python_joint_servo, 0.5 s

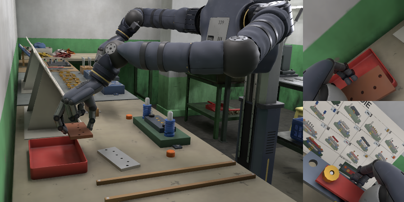R joints 96 65 -97 134 55 -79 80, 463 -229 178, -1 0 -100, 99 -10 -1, 26, tips 16 26 124, 24 67 125, 5 66 125, -10 42 56, -22 42 51. L joints 71 37 -78 86 45 -64 54, 660 175 80, 0 0 -100, -100 2 0, 50, tips 16 -14 124, 24 -79 125, 6 -79 126, -10 -43 56, -22 -41 51. Torso joints 727. Base. Camera 805 1018 352, -38 -90 -23, -92 38 3
right.servo_j([1.680, 1.129, -1.700, 2.344, 0.951, -1.378, 1.396])
right.gripper.move(0.026)
right.move_thumb(0.016, 0.026, 0.124)
right.move_index(0.024, 0.067, 0.125)
right.move_middle(0.005, 0.066, 0.125)
right.move_ring(-0.010, 0.042, 0.056)
right.move_little(-0.022, 0.042, 0.051)
left.servo_j([1.231, 0.646, -1.367, 1.504, 0.793, -1.125, 0.935])
left.gripper.move(0.050)
left.move_thumb(0.016, -0.014, 0.124)
left.move_index(0.024, -0.079, 0.125)
left.move_middle(0.006, -0.079, 0.126)
left.move_ring(-0.010, -0.043, 0.056)
left.move_little(-0.022, -0.041, 0.051)
torso.move(0.727)
base.move(0.000, 0.000, 0.000)

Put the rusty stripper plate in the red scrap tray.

right.servo_j([1.691, 1.132, -1.691, 2.357, 0.962, -1.391, 1.398])
right.gripper.move(0.011)
right.move_thumb(0.021, 0.070, 0.102)
right.move_index(0.021, 0.044, 0.116)
right.move_middle(0.005, 0.044, 0.114)
right.move_ring(-0.010, 0.043, 0.056)
right.move_little(-0.021, 0.041, 0.051)
left.servo_j([1.250, 0.523, -1.337, 1.160, 0.875, -1.001, 0.722])
left.gripper.move(0.036)
left.move_thumb(0.018, -0.041, 0.118)
left.move_index(0.023, -0.066, 0.123)
left.move_middle(0.005, -0.066, 0.122)
left.move_ring(-0.011, -0.042, 0.056)
